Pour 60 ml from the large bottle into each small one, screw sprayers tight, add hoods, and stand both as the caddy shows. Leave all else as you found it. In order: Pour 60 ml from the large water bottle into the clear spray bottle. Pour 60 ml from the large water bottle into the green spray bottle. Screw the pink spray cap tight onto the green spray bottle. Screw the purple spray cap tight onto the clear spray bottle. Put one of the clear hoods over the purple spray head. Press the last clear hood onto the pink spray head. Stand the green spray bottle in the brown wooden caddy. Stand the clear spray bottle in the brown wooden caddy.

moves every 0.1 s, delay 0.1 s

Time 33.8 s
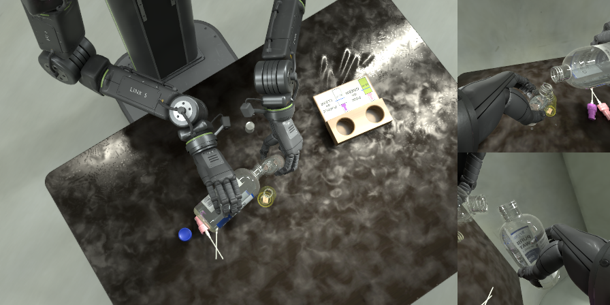C576 R500777294513565425546429447055t515506605i517572605m503574605r489574602l476570592e415769373 L526790317466584458427504568031t513483604i520439605m505440605r492466548l482466544e538766426

R495495497504500496500 L525512500493491505500
R496496498503500497500 L530512496489488507500
R497497498502500497500 L533512495487486508500
L535513495486485509500
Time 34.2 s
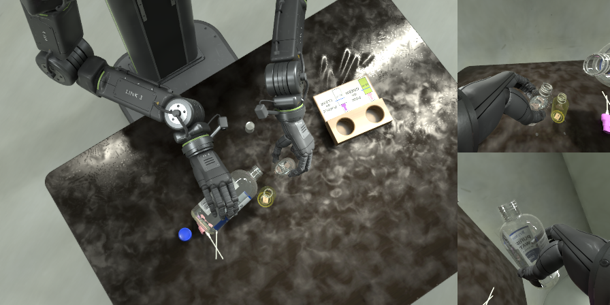C576 R499776293516567428543430444055t515506605i517572605m503574605r489574602l476570592e414769372 L535794316466577446419505559031t513483604i520439605m505440605r492466548l482466544e537767429

L536513497486484509500e492502504
L536514499486484509500e494501503
L535514501486484509500e490502501
L534515503487484509500
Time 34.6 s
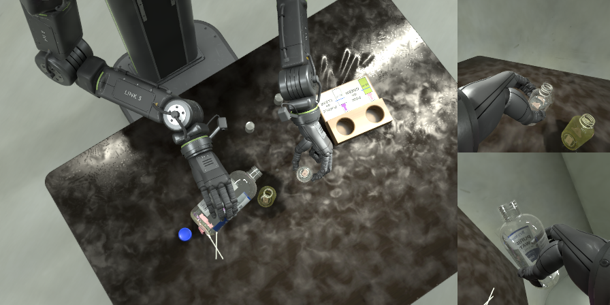C576 R499776293517568428543429443055t515506605i517572605m503574605r489574602l476570592e414768372 L547798314469563429410504543031t513483604i520439605m505440605r492466548l482466544e534768430

L532516504488485508500
L524518504490488506500
R499499501 L516519504493492504500
L507517502
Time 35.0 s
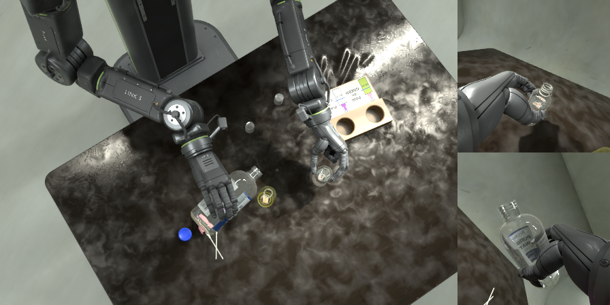C576 R499776293517568428543429443055t515506605i517572605m503574605r489574602l476570592e414769372 L557804315475552418404500529031t513483604i520439605m505440605r492466548l482466544e527769429

L503514501t501482496i499509498m500509497r500499499l500499499
L500510501
L500506501
hold
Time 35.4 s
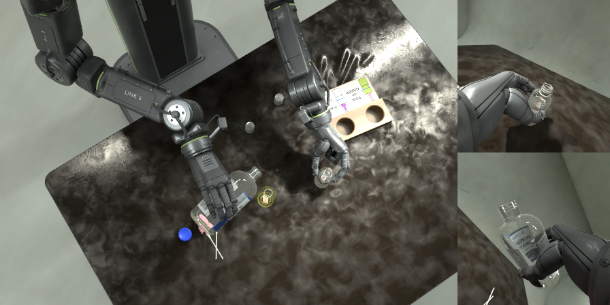C576 R499776293517568428543429443055t515506605i517572605m503574605r489574602l476570592e414769372 L558808315476550417404500528031t513483604i520440605m506440605r492465547l482465543e524769427

Lt502482496r499499500
hold
hold
Lt500491499i500505500m499505499
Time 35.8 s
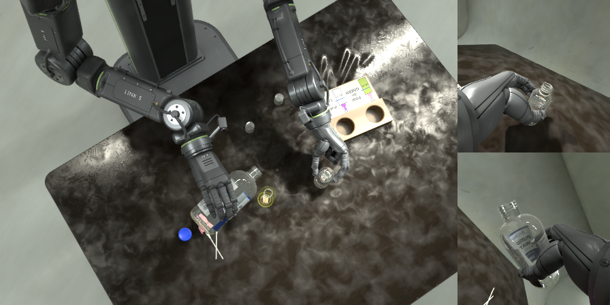C576 R499776293517568428543429443055t515506605i517572605m503574605r489574602l476570592e414768372 L558808315476550417404500528031t514483604i520440605m506440605r491464547l482465543e524769427

Lt499500500i500501500m500500501r501501500
Lt499501500i500499500m500499500
Lt500501500i500498500m500498500
Lt500501500i500498500m500498500
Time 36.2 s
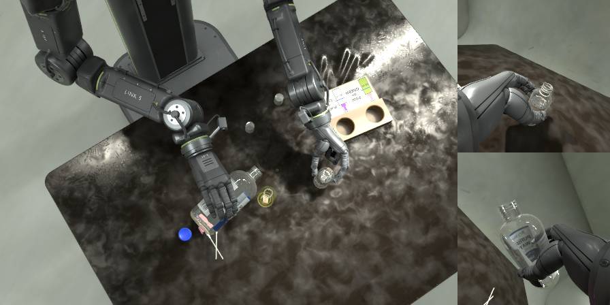C576 R499776293517568428543429443055t515506605i517572605m503574605r489574602l476570592e414769372 L557808315476551417404500528035t513485604i520438605m506438605r492465547l482465543e524769427

Lt500502500i500497500m500497500
Lt499508500i500492500m500491500r500500502l500501503
Lt499513500i500487500m500487500r500501505
Lt500511500r499500504l500502505
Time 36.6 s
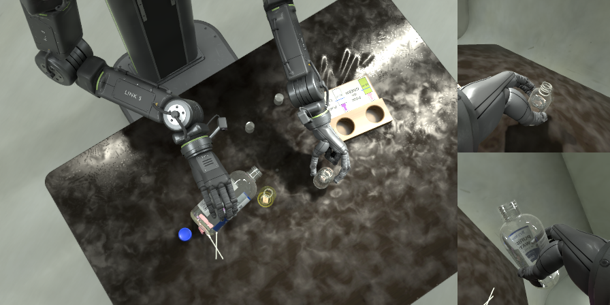C576 R499776293517568428543429443055t515506605i517572605m503574605r489574602l476570592e414769372 L557809315476551417404500528050t513492605i520430605m506430606r492466549l482466545e524769427

Lt500506500r499500503l500501503
Lr500500502l500500503
Ll501500501
Lr500500502l501500501
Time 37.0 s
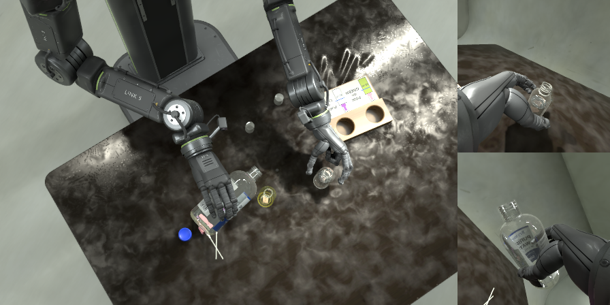C576 R499776293517568428543429443055t515506605i517572605m503574605r489574602l476570592e414769372 L557808315476551417404500528062t513498605i520424605m506424606r492466553l482467548e524769427

Ll500500501
Lr500500502
Ll500500501
L501498504
